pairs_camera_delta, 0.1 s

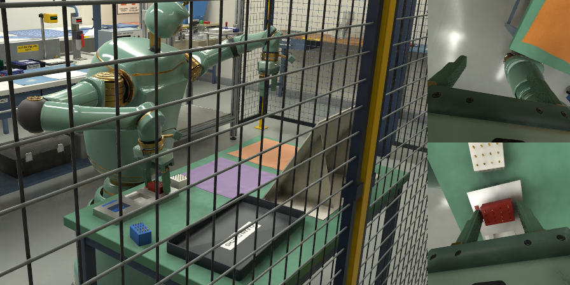R -161 124 1435, 7 89 44, 79 22 -57, 62. L 216 -207 2004, -3 95 32, -47 27 -84, 110. Base. Camera 615, 3 -95 -32

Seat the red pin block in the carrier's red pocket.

R: position x=+0 y=+1 z=+1 rotation rx=+0.1 ry=+0.0 rz=+0.0 grip=+1 | L: position x=+0 y=+0 z=+0 | base forward=+0 left=+0 turn_left=+0.0
